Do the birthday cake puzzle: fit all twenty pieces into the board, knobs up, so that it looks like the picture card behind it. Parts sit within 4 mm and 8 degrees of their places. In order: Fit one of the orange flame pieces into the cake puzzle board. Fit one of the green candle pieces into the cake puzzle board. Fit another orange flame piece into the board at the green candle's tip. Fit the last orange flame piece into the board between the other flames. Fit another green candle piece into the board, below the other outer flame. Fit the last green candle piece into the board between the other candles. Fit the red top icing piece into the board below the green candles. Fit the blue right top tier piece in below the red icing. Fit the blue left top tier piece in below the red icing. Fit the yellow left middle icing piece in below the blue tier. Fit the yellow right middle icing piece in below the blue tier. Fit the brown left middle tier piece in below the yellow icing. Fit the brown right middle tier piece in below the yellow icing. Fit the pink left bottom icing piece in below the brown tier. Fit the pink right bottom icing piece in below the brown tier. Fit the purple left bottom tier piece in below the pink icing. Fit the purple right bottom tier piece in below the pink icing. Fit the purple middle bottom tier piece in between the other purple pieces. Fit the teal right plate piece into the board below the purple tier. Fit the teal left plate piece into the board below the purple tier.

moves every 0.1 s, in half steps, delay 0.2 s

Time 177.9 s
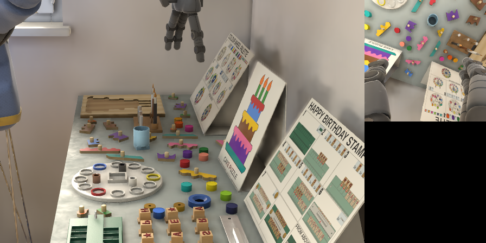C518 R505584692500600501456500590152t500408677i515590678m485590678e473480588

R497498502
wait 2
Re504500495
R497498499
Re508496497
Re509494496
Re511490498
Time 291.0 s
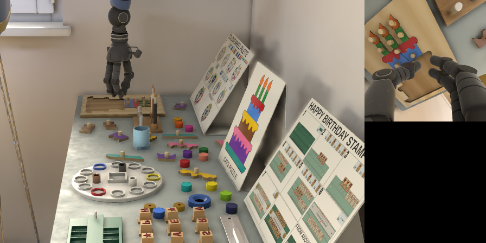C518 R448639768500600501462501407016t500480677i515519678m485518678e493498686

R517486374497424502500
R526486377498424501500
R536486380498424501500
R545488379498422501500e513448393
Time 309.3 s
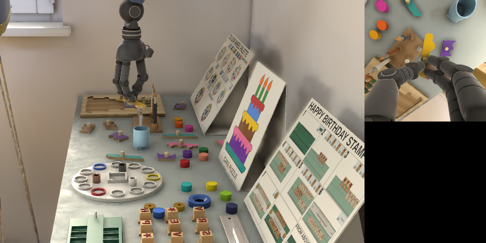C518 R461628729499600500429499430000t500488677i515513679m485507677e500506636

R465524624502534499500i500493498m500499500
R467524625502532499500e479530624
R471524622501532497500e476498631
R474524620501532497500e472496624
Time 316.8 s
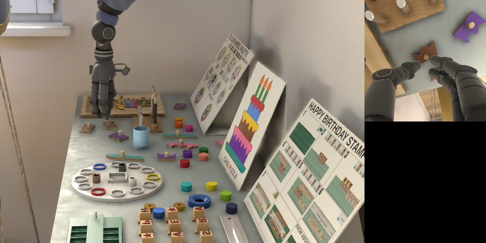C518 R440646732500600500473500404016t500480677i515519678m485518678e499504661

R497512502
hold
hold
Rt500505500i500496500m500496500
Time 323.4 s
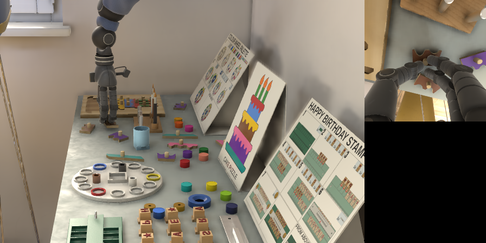C518 R441648731501600500535500406001t500486676i515513678m485508677e498498666

R495450573500508500500e490466550
R492466604498512501500e484486573
R492480615498512501500
R494486617500512500500
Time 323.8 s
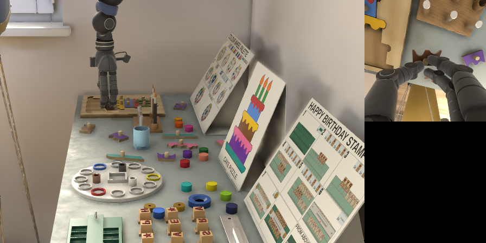C518 R440638744500600500530500405001t500487676i515513678m485507677e496491676

R491496614502514499500e474512580
R492496615502514499500
R492500615502512499500
R492506615502512499500
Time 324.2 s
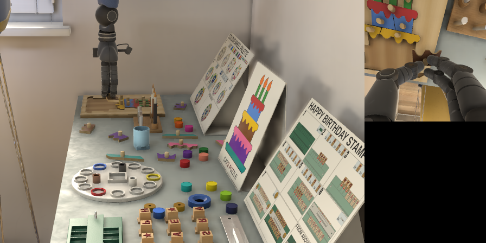C518 R438636768500600500521500402001t500487676i515513678m485507677e490493693

R492514615502512499500e464550569
R492518601502510499500e467568555
R494524574502508499500e473562539
R498520540502506499500
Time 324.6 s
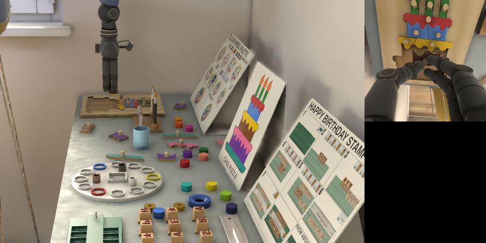C518 R437639791499600500513500401001t500487676i515513678m485507677e483502708

R497510517
hold
hold
hold
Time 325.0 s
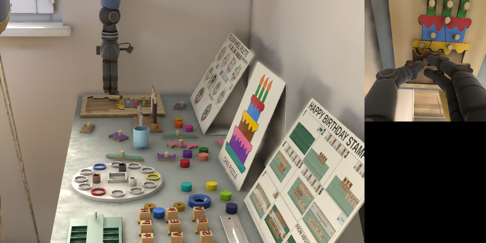C518 R437642797499600500510500401001t500487676i515513678m485507677e480506711

hold
hold
R501498497
hold
hold
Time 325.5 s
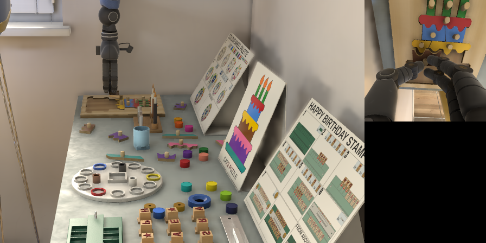C518 R437642797500600500511500401001t500487676i515513678m485507677e480506711

hold
R492508498497504499500
R488518496497508499500
R488522496
R495518496
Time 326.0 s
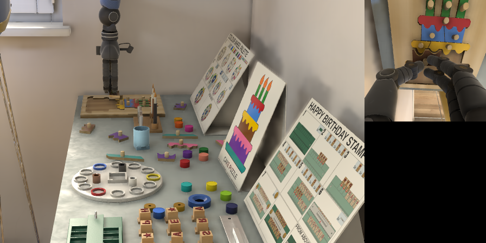C518 R436643796500600499509499400001t500487676i515513678m485507677e480508712

R496516498e499524496
R500514500e501534490
R504510502e501538487
R509504503e503528486
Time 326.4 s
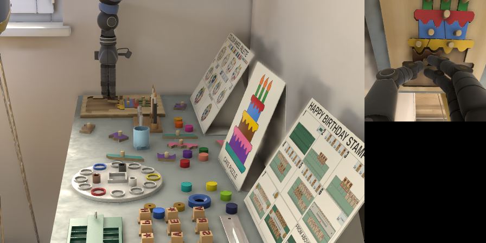C518 R435647796500600499507499400001t500487676i515513678m485507677e479511712

R507502503500500500500e502518492
R503502501
hold
hold
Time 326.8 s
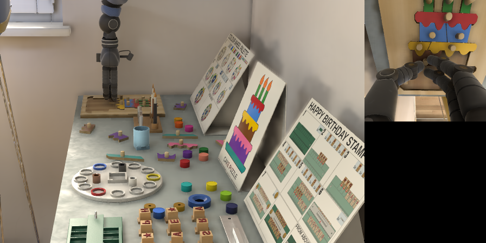C518 R437648796499600499507499400001t500487676i515513678m485507677e480516709

R497498499
hold
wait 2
Rt500501500i500497499
Rt500500499i500499500
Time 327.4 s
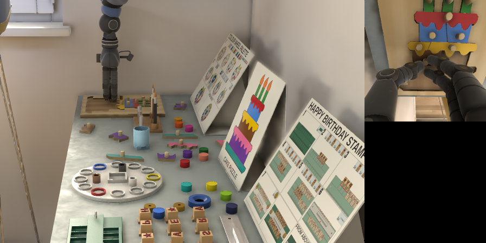C518 R437649796500600499507499400001t500487676i515513678m485507677e480517709

Rt500499500i500502500m500502500
Rt500497500i500503500m500503500
Rt500496500i500504500m500505500
Rt500495500i500505500m500508501
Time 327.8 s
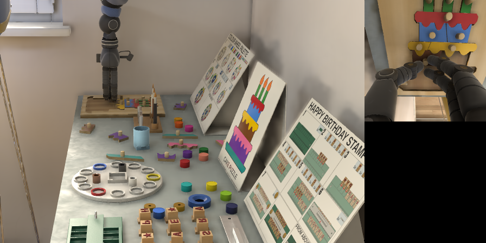C518 R437649796500600499507499400003t500485676i515514679m485508677e480517709

Rt500497500i500503500m500508501
hold
hold
hold
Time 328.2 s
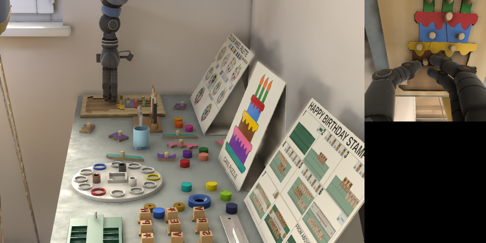C518 R437649796500600499507499400015t500480676i515518679m485517678e480517709

Rm500501500
hold
R498492501
R498482501
R496468491500498500500
R494458473500492500500
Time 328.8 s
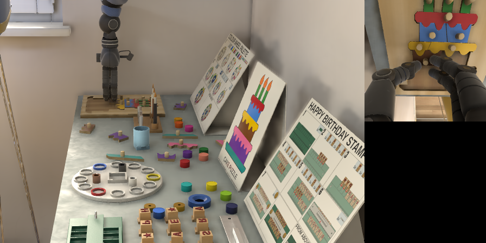C518 R437648796500600499507499400015t500480676i515518679m485518678e480517709

R490458442500480500500
R484468403501466502500
R480478376501458502500
R479484367500456500500
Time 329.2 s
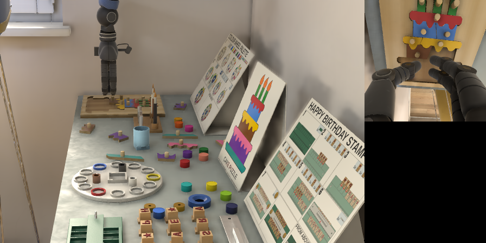C518 R435640785500600500521500402015t500480676i515518679m485518678e485509701

R477490367498454501500
R475494368498454501500
R477500367498454501500e530478418
R478504368498454501500
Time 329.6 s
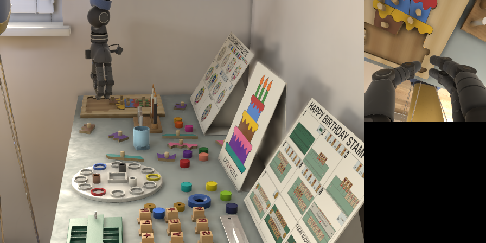C518 R431638757500600500551500414015t500480676i515518679m485518678e493504684

R479508370498454501500
R477512371498456501500
R477516386498460501500
R483518413498470501500
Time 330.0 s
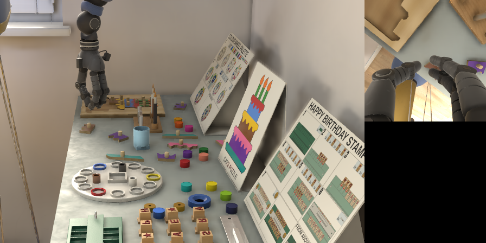C518 R427639733501600501573500432015t500480676i515518679m485518678e497501672

R489514447498482501500
R495508477
hold
hold
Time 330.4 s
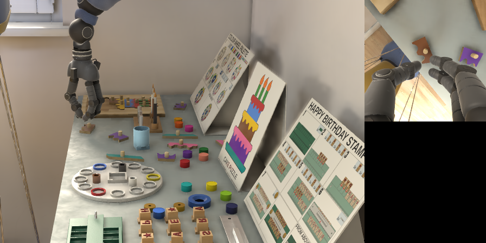C518 R425643717500600501585501447015t500480676i515518679m485518678e499504659

hold
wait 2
R498498504
hold
hold
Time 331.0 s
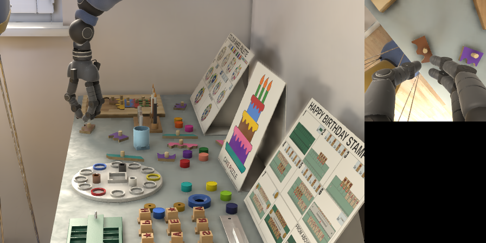C518 R425643717500600500585500447015t500480676i515518679m485518678e499504659

hold
R504508514e498498508
R509518525499500498500e498506516
R508526523
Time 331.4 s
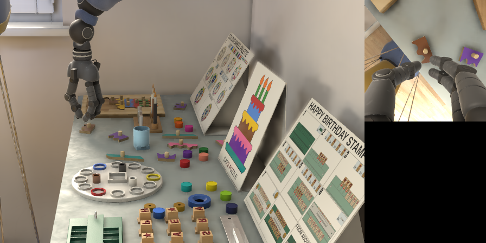C518 R425643718500600500585500447015t500480676i515518679m485518678e499504660

R503528512
R499528503
R497520499
R498510501
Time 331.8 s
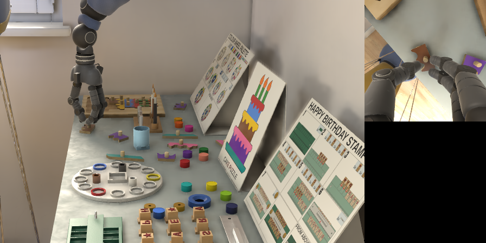C518 R427649721500600500585500447015t500480676i515518679m485518678e498509662

hold
hold
hold
Rt500504500i500494499m500496500
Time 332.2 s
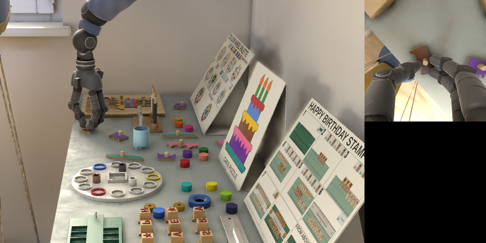C518 R427651721500600500585500447015t500480676i515518679m485518678e498510662

Rm500495500
Rt500504500i500494499m500495500
Rt500504500i500495500m500495500
Rt500504500i500501500m500495500
Rt500499500i500501500m500495500
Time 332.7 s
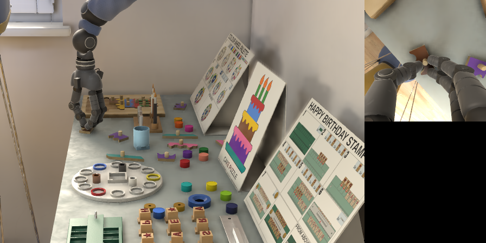C518 R427651721500600500585500447006t500484676i515513678m485514678e498510662

Rt500501500i500499500m500498500
Rt500503499i500495499m500499499
Rt500505498i500494498m500499498
R498488501t500505498
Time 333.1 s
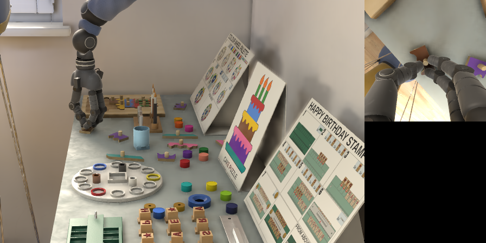C518 R427651721500600500585500447004t500485677i515514678m485509678e498510662

R497474502
R500454507500508500500
R503442515500520500500m500500501
R508446533500546500500
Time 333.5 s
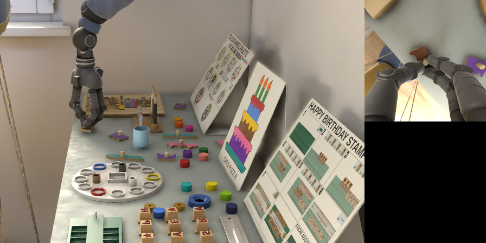C518 R426648721500600500585500447001t500486676i515513678m485508676e498506662

R510462551500570500500e498478518
R514476561497584499500e497498524
R515486562499586498500e495510522
R514492561500586500500e495514518
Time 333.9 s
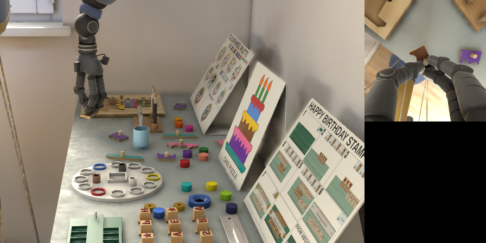C518 R429638729500600500559500419001t500487676i515513678m485508677e498502666

R514492561502584499500
R513494559501584497500
R514496561499584498500
R512496562500584500500
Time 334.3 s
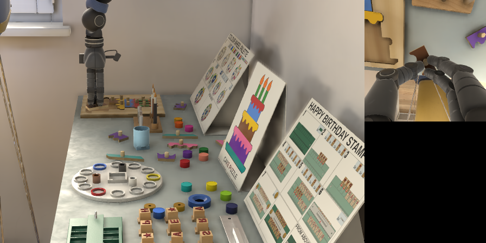C518 R432636741500600500501500400001t500487676i515513678m485508677e497505670

R514498561502586499500
R514498561501586497500
R513502559501584497500e489498541
R513502559501584497500e489480548
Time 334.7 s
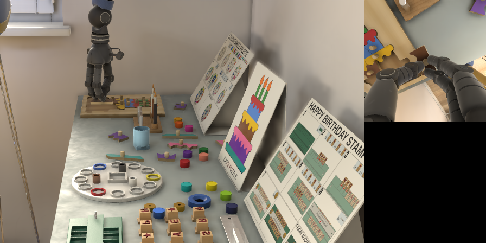C518 R435636754499600500443500418001t500487676i515513678m485508677e495511675

R514502561501584497500e489496538
R512504562500584500500e487528528
R514506561500586500500e485514536
R514510558502586499500e484498544
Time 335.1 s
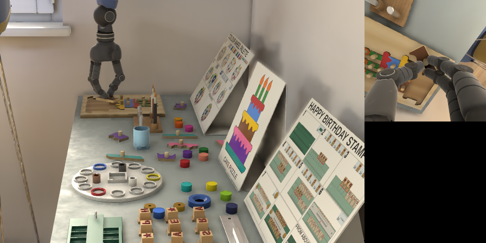C518 R438637766500600500406500466001t500487676i515513678m485508677e492511684

R513512559501582497500e485508536
R510516548501568497500
R506516534502548499500
R502510518502526499500
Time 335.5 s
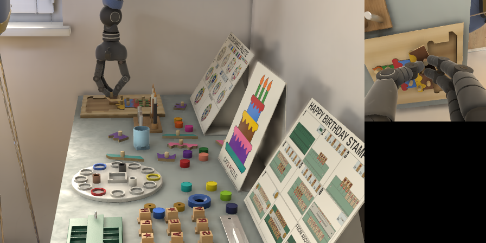C518 R441640778500600499403500525001t500487676i515513678m485508677e489513692

hold
hold
R497500499
hold
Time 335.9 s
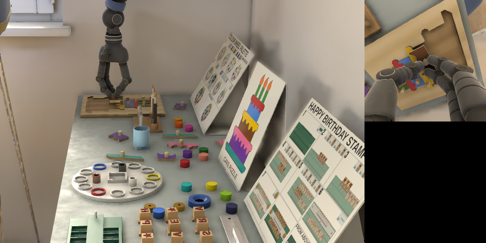C518 R442641781500600500409500541001t500487676i515513678m485508677e488516693

hold
R492508498501502502500
R488518496502502503500
R488522496
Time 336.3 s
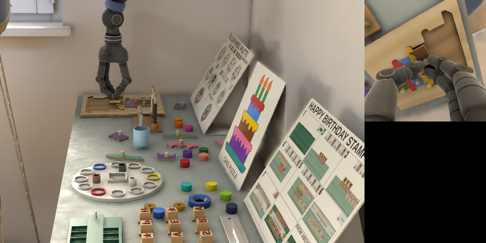C518 R442642781500600500409500540001t500487676i515513678m485508677e488516693

R494518499
R498514501
R500512500
R503508501
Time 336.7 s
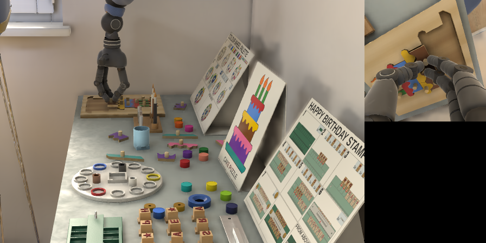C518 R440646781499600501409498541001t500487676i515513678m485508677e488520692

R506506498
hold
R500502500
hold
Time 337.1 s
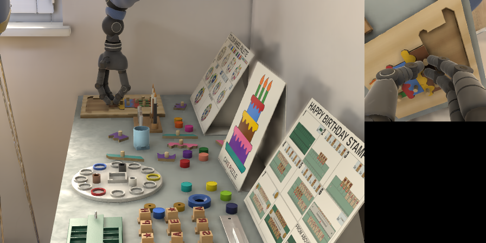C518 R442648781499600501409498541001t500487676i515513678m485508677e488521691

hold
hold
Rt500502500i500497499
Rt500499500i500499500
Rt500498500i500502500m500502500
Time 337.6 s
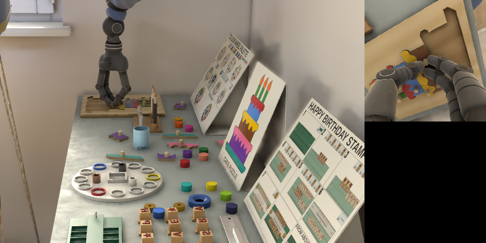C518 R442649781499600501409498541001t500486676i515513678m485508677e488521691

Rt500497500i500503500m500503500
Rt500497500i500504500m500505500
Rt500496500i500504500m500508501
hold
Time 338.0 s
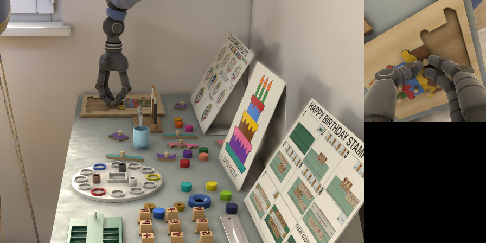C518 R442649781499600501409498541007t500483677i515516678m485511677e488521691

Rm500505501
hold
hold
Rm500501500
hold
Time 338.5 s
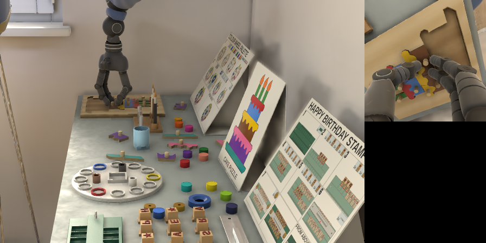C518 R442649781499600501409498541015t500480677i515519678m485518678e488521691

R497494499
R497482499
R499470491
R501462473
R506462441e525468450
R510470407499500498500
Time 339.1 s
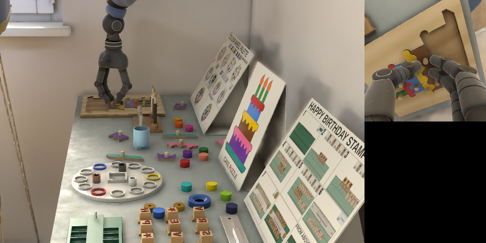C518 R442646780499600501409498541015t500480677i515519678m485518678e488520690

R516478384
R523482375
R529480378500500500500e527476381
R534480381e524472374
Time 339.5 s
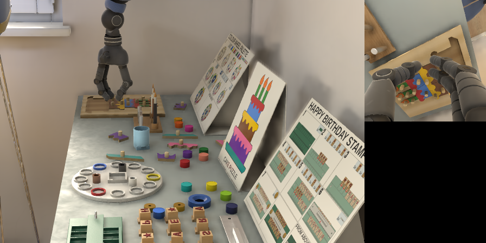C518 R445639759500600501409499541015t500480677i515519679m485518678e496513669

R543480383497508499500e519472372
R549480386497524499500e511478368
R558480392498544501500e503480364
R564478398498558501500e497478365
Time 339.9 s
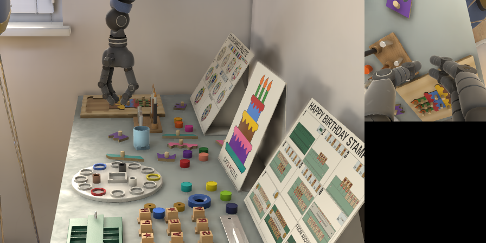C518 R453635734501600501411500545015t500480677i515519678m485518678e500507643

R572478402498566501500
R581476408497570499500
R588486415497570499500
R595496423497570499500e478496397
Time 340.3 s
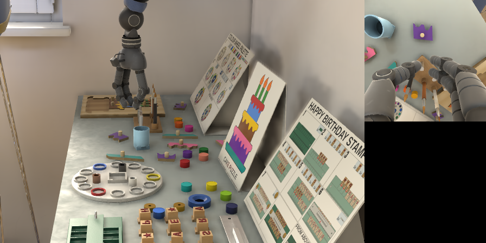C518 R465632715500600501432499574015t500480677i515519678m485518678e499504621

R597508433500566500500e477500415
R604518440499566498500e480504434
R609524447499566498500
R613524454499564498500
